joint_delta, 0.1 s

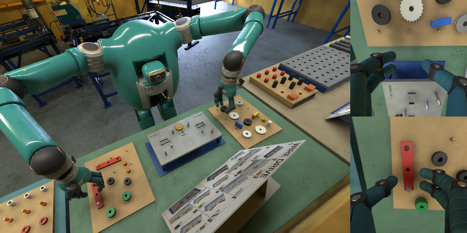R joints 86 81 -89 88 101 -74 -73, 477 -417 61, -1 0 -100, -10 99 0, 34, tips 0 -26 146, 12 25 146, -12 25 146. L joints 96 71 -85 113 -81 78 57, 416 220 108, 0 -1 -100, 100 -6 0, 40, tips 0 29 145, 12 -28 147, -12 -28 147. Torso joints 485. Base. Camera 809 -193 650, -62 26 -74, 46 89 -7

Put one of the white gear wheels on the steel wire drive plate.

Rt500499500i500500500m500500500 L458548489483480474507499t500500500i500501500m500500500 B500500500
